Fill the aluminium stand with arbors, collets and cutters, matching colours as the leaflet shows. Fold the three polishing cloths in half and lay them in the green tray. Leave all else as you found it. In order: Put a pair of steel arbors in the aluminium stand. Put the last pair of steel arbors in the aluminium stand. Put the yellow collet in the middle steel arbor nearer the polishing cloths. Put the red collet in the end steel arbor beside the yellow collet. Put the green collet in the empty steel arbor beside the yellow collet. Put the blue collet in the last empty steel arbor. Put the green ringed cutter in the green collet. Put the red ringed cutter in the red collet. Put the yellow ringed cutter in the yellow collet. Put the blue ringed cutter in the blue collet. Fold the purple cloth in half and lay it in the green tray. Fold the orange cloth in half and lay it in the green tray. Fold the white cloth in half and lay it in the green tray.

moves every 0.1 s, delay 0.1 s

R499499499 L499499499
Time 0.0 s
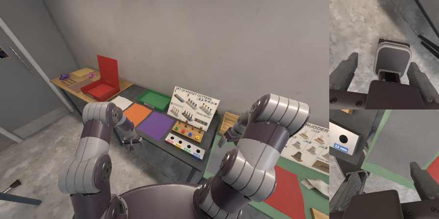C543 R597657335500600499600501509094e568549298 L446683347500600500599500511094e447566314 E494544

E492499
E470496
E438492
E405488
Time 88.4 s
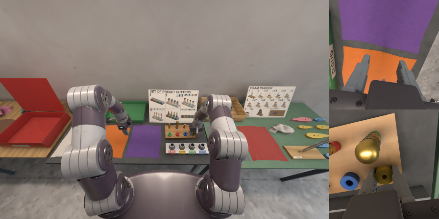C548 R558700362500600500600500499031e554581329 L435669353501600500499500400052e442557312 E500548

hold
hold
R500493499
R500485499
R500478499
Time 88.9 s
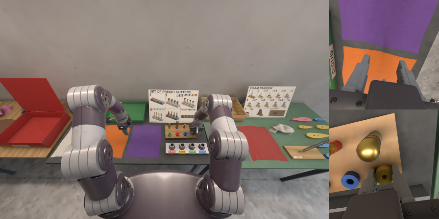C548 R558698362500600500600500499031e554580328 L435669353501600500499500400052e442557312 E500548

R500474499
R500473499
R499474497
R496478495
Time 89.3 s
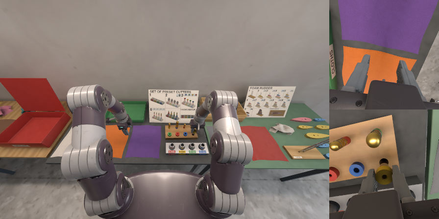C548 R558688362500600500600500499031e553572325 L435669353501600500499500400052e442557312 E500548

R493481492
R489485488
R486488484
R484491482
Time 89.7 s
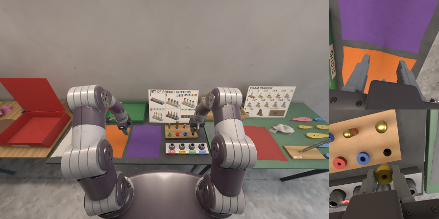C548 R554680358500600500600500499031e551565320 L435669353501600500499500400052e442557312 E500548

R483492481
R483493481
R482493480
R482493480
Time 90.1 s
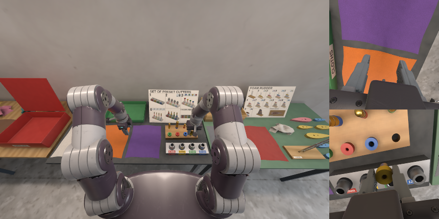C548 R547677350501600500600499499031e547560315 L436669353501600500499500400052e442557312 E500548

R482493480
R482494481
R482497480
R482499480 L500499499
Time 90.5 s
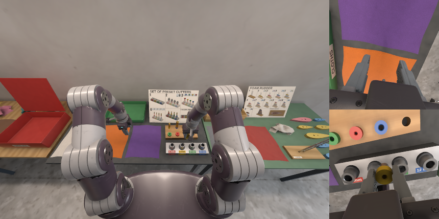C548 R539675342501600500600499499031e542556310 L436669354501600500499500400052e442557312 E500548

R482501482
R486501485
R491501490
R496500495
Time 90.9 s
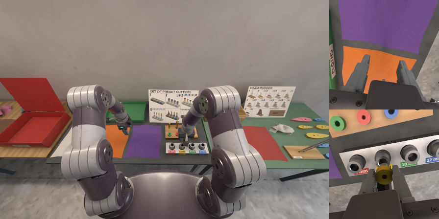C548 R533675336501600500600499499031e538554307 L436669354501600500499500400052e442557312 E500548

hold
hold
R500500499
R500501498
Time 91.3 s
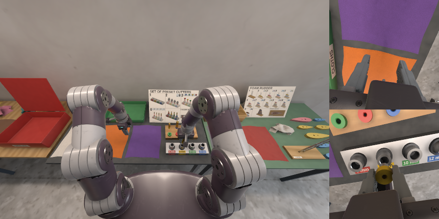C548 R532676335500600500600500499031e537554307 L435669354501600500499500400052e442557312 E500548

R501503498
R501504499
R501505499
R501505499
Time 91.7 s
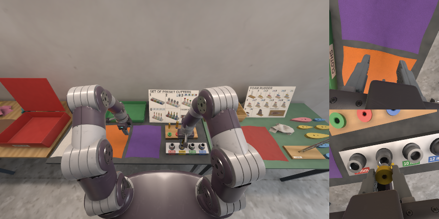C548 R532677335500600500600500499031e537555308 L435669354501600500499500400052e442557312 E500548

R500505499
R500505499
R500505499
R501504499
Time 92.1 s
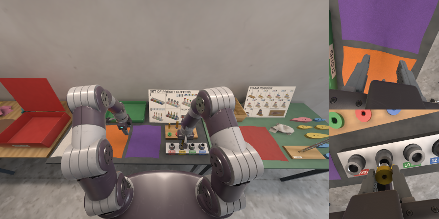C548 R532680335500600500600500499031e536557309 L435669354501600500499500400052e442557312 E500548

R501504499
R500505499
R500505499
R500505499
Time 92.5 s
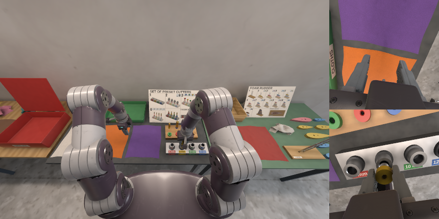C548 R532682335500600500600500499031e536559311 L435669354501600500499500400052e442557312 E500548

R501505499
R501505499
R500505499
R500504499
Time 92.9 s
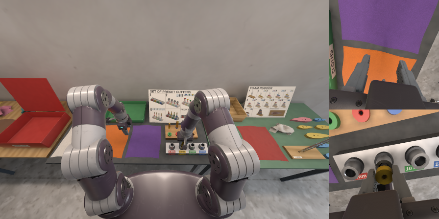C548 R532685335500600500600500499031e536561312 L435669354501600500499500400052e442557312 E500548

R500504499
R500505499
R500505499
R500505499
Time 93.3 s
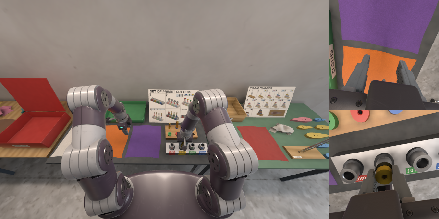C548 R532687335500600500600500499031e535563314 L435669354501600500499500400052e442557312 E500548

R501505499500501501500
R501505499
R500504499
R500499499
